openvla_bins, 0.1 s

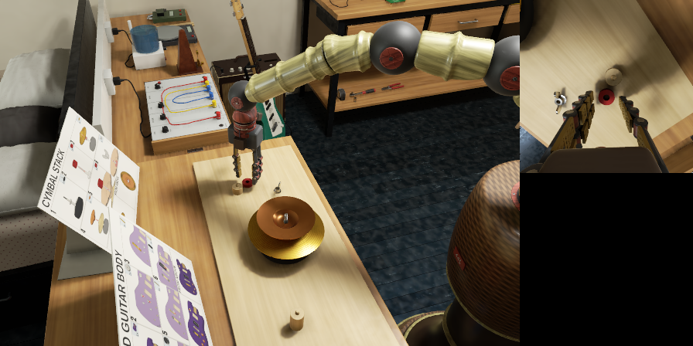R -39 1 1317, 2 75 66, -92 -24 31, 47. Base. Camera 921, -2 -75 -66

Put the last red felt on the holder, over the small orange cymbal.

128 131 130 128 128 128 91 128 128 128
